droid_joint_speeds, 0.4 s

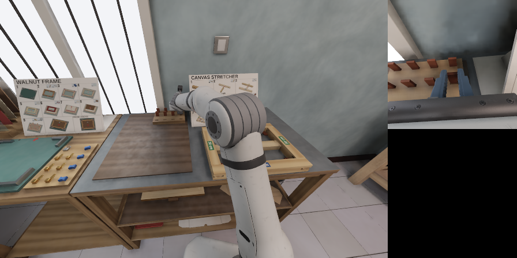R joints -35 28 85 -50 20 59, 710 382 79, 79 23 -57, 28 -96 0, 19. Torso joints 255. Base. Camera 9 166 461, 79 15 -60, 18 -98 0

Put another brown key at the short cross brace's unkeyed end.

[0.05, -0.16, -0.06, 1.16, 0.13, -1.34, 0.85, 0.000, 0.000, 0.000, 0.000]
